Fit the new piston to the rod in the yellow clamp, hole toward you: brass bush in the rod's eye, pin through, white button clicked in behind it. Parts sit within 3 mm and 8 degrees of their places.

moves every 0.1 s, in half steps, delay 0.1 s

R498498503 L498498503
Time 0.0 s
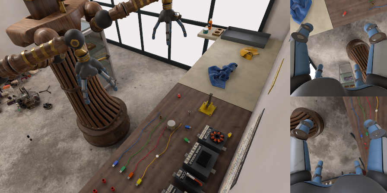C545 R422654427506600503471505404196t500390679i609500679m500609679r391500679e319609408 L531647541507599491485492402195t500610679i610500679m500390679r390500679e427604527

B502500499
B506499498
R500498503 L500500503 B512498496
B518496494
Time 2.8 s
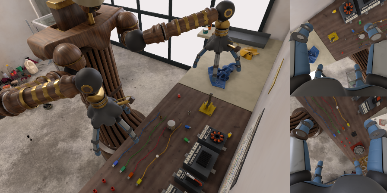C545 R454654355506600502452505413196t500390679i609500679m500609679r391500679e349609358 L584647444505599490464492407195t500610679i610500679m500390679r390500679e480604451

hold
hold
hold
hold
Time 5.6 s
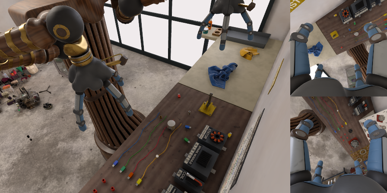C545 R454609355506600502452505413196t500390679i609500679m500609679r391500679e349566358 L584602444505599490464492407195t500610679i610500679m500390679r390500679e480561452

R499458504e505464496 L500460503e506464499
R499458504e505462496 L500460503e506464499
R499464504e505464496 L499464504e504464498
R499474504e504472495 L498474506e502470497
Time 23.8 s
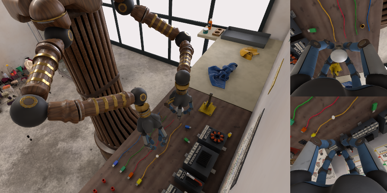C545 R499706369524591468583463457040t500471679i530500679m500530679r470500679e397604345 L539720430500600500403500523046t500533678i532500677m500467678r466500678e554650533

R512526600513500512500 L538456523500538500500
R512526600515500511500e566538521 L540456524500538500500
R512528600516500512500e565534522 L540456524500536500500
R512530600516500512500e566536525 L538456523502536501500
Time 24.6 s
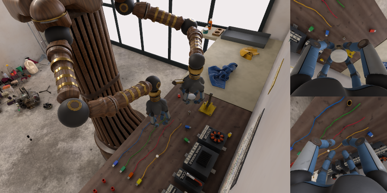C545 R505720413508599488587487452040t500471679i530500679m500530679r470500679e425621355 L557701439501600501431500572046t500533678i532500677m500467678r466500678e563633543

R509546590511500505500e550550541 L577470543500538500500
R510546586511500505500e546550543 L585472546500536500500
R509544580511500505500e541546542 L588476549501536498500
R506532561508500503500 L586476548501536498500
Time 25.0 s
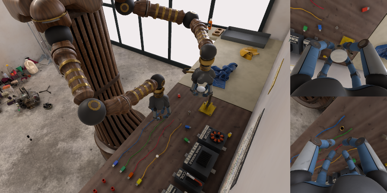C545 R507731434502600496587496451040t500471679i530500679m500530679r470500679e436632364 L574695448501600501454500589046t500533678i532500678m500467678r466500678e566625552

R502518538503500502500 L579478545501532498500
R500508517 L560480533501524498500e505476514
L538486520501516498500e504482505
R497498498 L516492509501508498500e501494498
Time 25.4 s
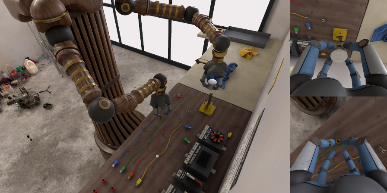C545 R508736444499600499587500451040t500471679i530500679m500530679r470500679e442637370 L592691458502600501477499597046t500533678i532500678m500467678r466500678e568619559

Le501498496
hold
hold
L497498500500500500500
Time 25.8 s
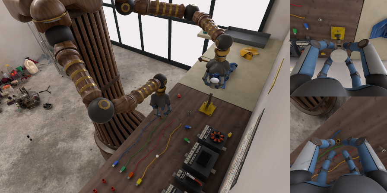C545 R508736443500600499587500451040t500471679i530500679m500530679r470500679e442637369 L594690459502600501480499598046t500533678i532500678m500467678r466500678e568618560

hold
hold
R495500496 L496496499
hold
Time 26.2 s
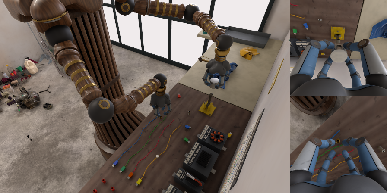C545 R508736443500600499587500451040t500471679i530500679m500530679r470500679e442637369 L594690459502600501480499598046t500533678i532500678m500467678r466500678e568618560

hold
hold
R496506502
R496518502
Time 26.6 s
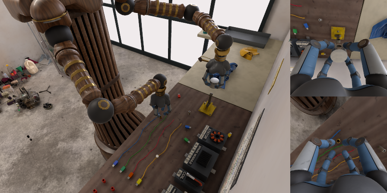C545 R508736443500600499587500451040t500471679i530500679m500530679r470500679e441637369 L594690459502600501480499598046t500533678i532500678m500467678r466500678e568618560

R496532502503500500500
R494542501
R494542501500502500500e500518510 Li483501493m500517493
R497534500
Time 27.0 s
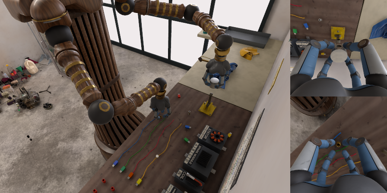C545 R508744443500600500587501451040t500471679i530500679m500530679r470500679e440641371 L594690459502600501480499598046t500533678i532500678m500467678r466500678e568618560

R497524500
R497518500
R497510500
R496504499
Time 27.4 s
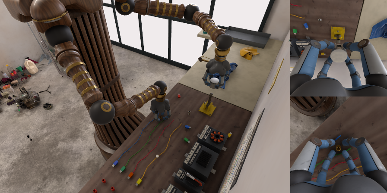C545 R508749444499600500587501450040t500471679i530500679m500530679r470500679e440644372 L594690459502600501480499598046t500533678i533500678m500467678r466500678e568618560

R497504498
Rt500499500
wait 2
R496496499t500506500i494500500m500495500r506500500
R496490499t500512500i489500500m500489500r511500500
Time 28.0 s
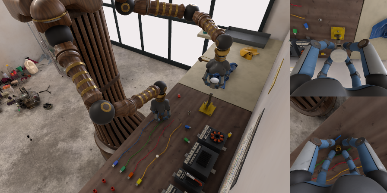C545 R508749444500600500587500450040t500471679i529500679m500530679r470500679e440644372 L594690459502600501480499598046t500533678i533500678m500467678r466500678e568618560

R498490499t500512500i487500500m500488500r512500500
Rt500511500i488500500m500487500r512500500
Rt500504498i494500497m500494497r506500497
Rt500506496i491500494m500490494r510500494
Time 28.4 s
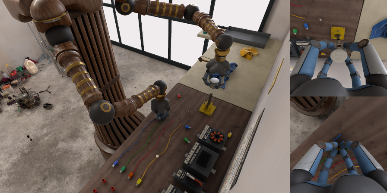C545 R508748443500600500587500450014t500484680i517500680m500518680r482500680e440644372 L594690459502600501480499598046t500533678i533500678m500467678r466500678e568618560

Rt500508495i489500493m500488493r512500493
R497494500m500489494r511500494
R497488500501500498500
R496476499499502494500m499489494
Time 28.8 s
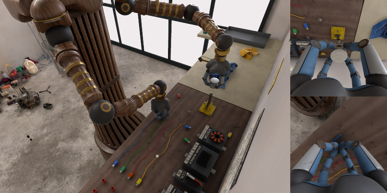C545 R508748444500600500587500450013t500485678i516500678m500517678r484500678e440643372 L594690459502600501480499598046t500533678i533500678m500467678r466500678e568618560

R496464499497506490500t500508496r511500494e492484487
R500454503496512482500i489501494e487484483
R504448508496516475500
R514454515494518471500t500508495m499488494r512500494
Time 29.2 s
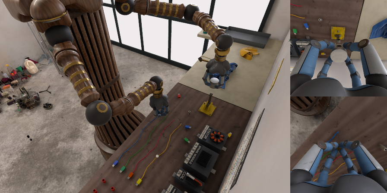C545 R509739444510599498583490445013t500485678i516500678m500517678r484500678e438641369 L594690459502600501480499598046t500533678i533500678m500467678r466500678e568617560

R526464522494518471500
R536472529494518471500
R539476531492520470500e520526527
R540476534492520470500e524526532
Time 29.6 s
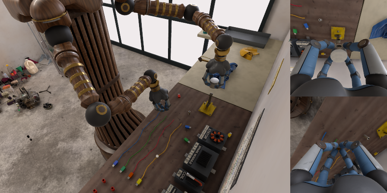C545 R516731448531595490570471435012t500485678i516500678m500517678r484500678e436644370 L594690459502600501480499598046t500533678i533500678m500467678r466500678e568618560

R540476534493518468500e523532536
R540478534493518468500e524534539
R538478532493518468500e527532544
R539478531492520470500e529532548
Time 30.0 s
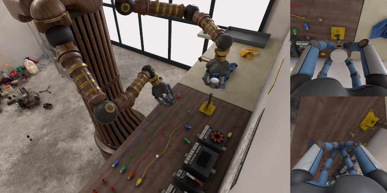C545 R526726455549585480551453428012t500485678i516500678m500517678r484500678e442651378 L594690459502600501480499598046t500533678i533500678m500467678r466500678e568618560

R541478532492520470500e532532555
R540478534492518467500e533528556
R541478532492518467500e534526559
R542480530492518470500e536524563 Lm498517493
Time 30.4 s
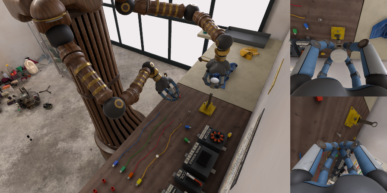C545 R536721462563570467527440425012t500485678i516500678m500517678r484500678e449658390 L594690459502600501480499598046t500533678i533500678m500467678r466500678e568617560

R548478530492518470500e538518564
R560478526493516473500e540510564
R572480520493514475500e543502563
R585480515495512479500e546494560
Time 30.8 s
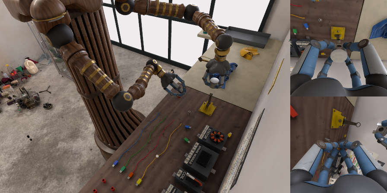C545 R550716467571554455503433426012t500485678i516500678m500517678r484500678e457662404 L594690459502600501480499598046t500533678i532500678m500467678r466500678e568617560

R595480512497510480500e546488560
R596480507496510482500e546484560
R589480507496508482500e541482559
R567484506498506486500e530486547
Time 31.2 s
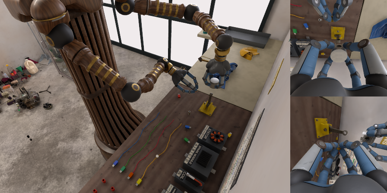C545 R571711470573542446487431429012t500485678i516500678m500517678r484500678e467660418 L594690459502600501480499598046t500533678i532500678m500467678r466500678e568617560

R542488503499502492500i489500495m499487493r512499493e521490530
R517494500
hold
R497498498500500500500
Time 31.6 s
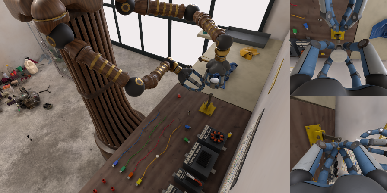C545 R579709470574538444482431430012t500485678i516500679m500517678r484500678e472658425 L594690459502600501480499598046t500533678i532500678m500467678r466500678e568618560

hold
R500500500
R509508491
R520516480
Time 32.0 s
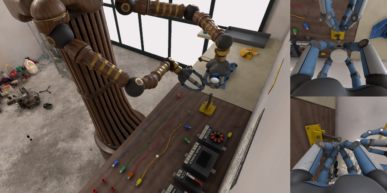C545 R580710470574538444482431430012t500485678i516500679m500517678r484500678e472658425 L594690459502600501480499598046t500533678i532500678m500467678r466500678e568618560

R530522472
R534522470500498500500e506494505
R525514476e508490503
R515504486
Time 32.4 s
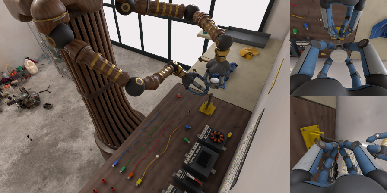C545 R587715464574538444482431430012t500485678i516500679m500517678r484500678e472658426 L594690459502600501480499598046t500533678i532500678m500467678r466500678e568618560

R506498495 Lt500486494i483502493m500517493
R501496496
R498496496
R500494497
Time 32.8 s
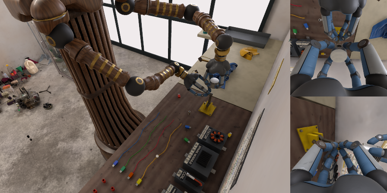C545 R589715463574538444482431430012t500485678i516500679m500517678r484500678e473657426 L594690459502600501480499598046t500533678i533500678m500467678r466500678e568617560

hold
R500494500498500499500
R500496500498500496500
R498498499496500492500
